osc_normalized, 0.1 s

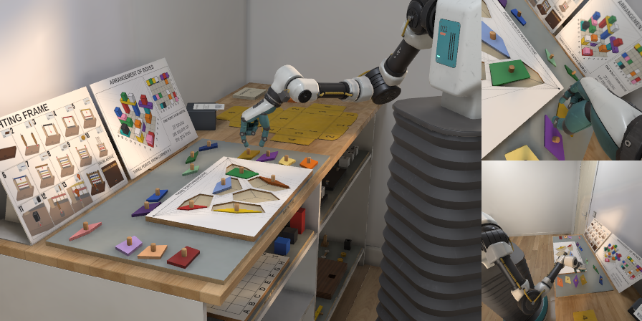R 425 -434 938, 0 0 -100, 96 -29 0, 17, tips 15 24 124, 15 70 126, 6 43 74, -10 40 66, -22 39 60. Base. Camera 1011 1347 1567, -27 -90 -34, -96 29 0

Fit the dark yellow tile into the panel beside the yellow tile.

[-0.003, -0.095, -0.016, -0.001, 0.003, -0.109, 0.64, 0.000, 0.000, 0.000, 0.000, 0.000, 0.000, 0.000, 0.000, 0.000, 0.000, 0.000, 0.000, 0.000, 0.000, 0.000, 0.000, 0.000, 0.000]
